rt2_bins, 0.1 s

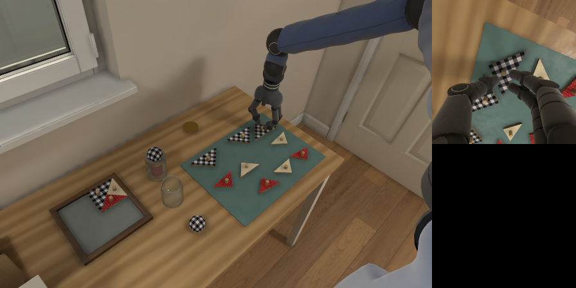R 506 -861 818, 0 0 -100, -100 4 1, 18, tips 0 -21 177, 15 20 178, -15 19 178. Camera 266 100 1691, 29 -63 -72, -88 -47 6

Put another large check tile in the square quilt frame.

0 128 128 122 128 128 128 235 128 132 128 128 125 128 128 125 128
